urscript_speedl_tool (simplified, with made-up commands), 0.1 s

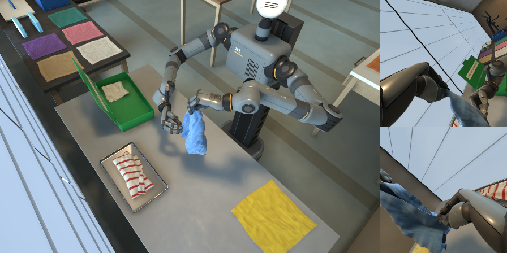R -20 886 666, 83 9 -55, -55 0 -83, 0, tips 16 41 124, 24 49 125, 6 50 126, -13 48 121. L 32 704 631, -56 82 12, 80 57 -17, 0, tips 12 -43 123, 23 -46 123, 6 -52 126, -13 -48 121. Base. Camera 1106, 2 80 60, 100 -3 0

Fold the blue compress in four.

right: speedl(in_tool([0.000, 0.000, 0.000, 0.00, 0.00, 0.00]), a=5)
right: rq_move(255)
right: set_thumb([0.000, 0.000, 0.000])
right: set_index([0.000, 0.000, 0.000])
right: set_middle([0.000, 0.000, 0.000])
right: set_ring([0.000, 0.000, 0.000])
left: speedl(in_tool([0.000, 0.000, 0.000, 0.00, 0.00, 0.00]), a=5)
left: rq_move(255)
left: set_thumb([0.000, 0.000, 0.000])
left: set_index([0.000, 0.000, 0.000])
left: set_middle([0.000, 0.000, 0.000])
left: set_ring([0.000, 0.000, 0.000])
set_base([0.000, 0.000, 0.00])
